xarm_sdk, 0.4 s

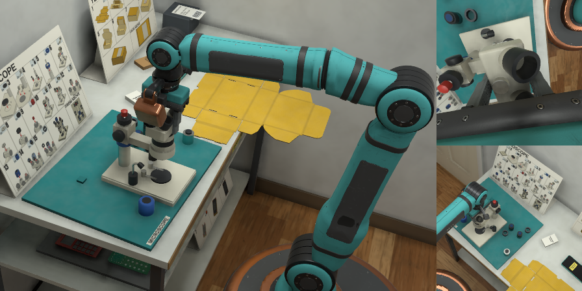R 519 -52 208, 0 0 -100, -98 21 0, 56. Camera 249 1182 1158, 8 -78 -62, -98 -18 10
arm.set_servo_cartesian([519.3, -51.5, 208.3, -179.8, -0.1, -102.1])
arm.set_gripper_position(432)

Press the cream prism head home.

arm.set_servo_cartesian([519.4, -51.4, 207.9, -179.8, -0.1, -102.1])
arm.set_gripper_position(354)
